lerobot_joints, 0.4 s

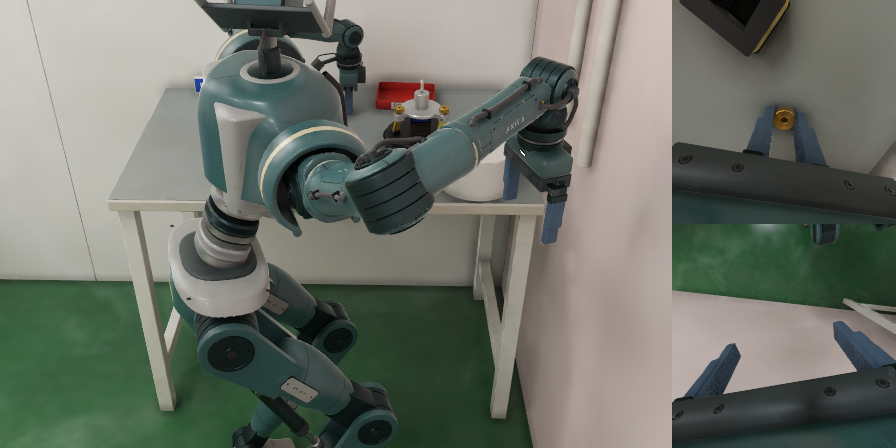R joints 3 118 16 113 123 -95 28, 331 -374 316, 0 0 -100, 0 100 0, 110. L joints 73 86 -92 74 94 -71 -30, 360 619 17, -1 1 -100, 31 95 0, 23. Torso joints 298. Base. Camera -214 -1224 977, 23 79 -57, 96 -29 -2
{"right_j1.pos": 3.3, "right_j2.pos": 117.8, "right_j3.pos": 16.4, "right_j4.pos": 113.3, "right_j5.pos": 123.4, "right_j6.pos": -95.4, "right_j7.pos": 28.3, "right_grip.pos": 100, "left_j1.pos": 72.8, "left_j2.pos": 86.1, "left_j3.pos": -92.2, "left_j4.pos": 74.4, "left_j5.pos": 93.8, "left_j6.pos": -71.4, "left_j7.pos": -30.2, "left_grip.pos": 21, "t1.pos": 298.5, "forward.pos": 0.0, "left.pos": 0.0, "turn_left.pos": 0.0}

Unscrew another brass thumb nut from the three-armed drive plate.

{"right_j1.pos": 3.3, "right_j2.pos": 117.8, "right_j3.pos": 16.4, "right_j4.pos": 113.3, "right_j5.pos": 123.4, "right_j6.pos": -95.4, "right_j7.pos": 28.3, "right_grip.pos": 100, "left_j1.pos": 72.8, "left_j2.pos": 86.2, "left_j3.pos": -92.2, "left_j4.pos": 74.4, "left_j5.pos": 93.8, "left_j6.pos": -71.5, "left_j7.pos": -30.2, "left_grip.pos": 34, "t1.pos": 298.5, "forward.pos": 0.0, "left.pos": -0.1, "turn_left.pos": 0.0}
